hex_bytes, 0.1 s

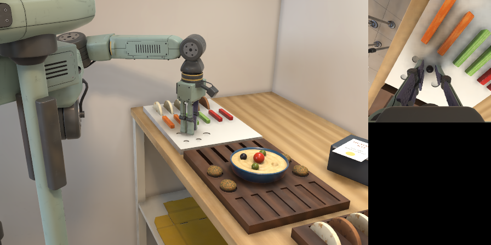R 28 479 1144, -1 100 0, 55 0 84, 26. Base. Camera 517, 1 38 93, 100 -2 0

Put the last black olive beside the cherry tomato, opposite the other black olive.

8018007FC800800800E19800800800
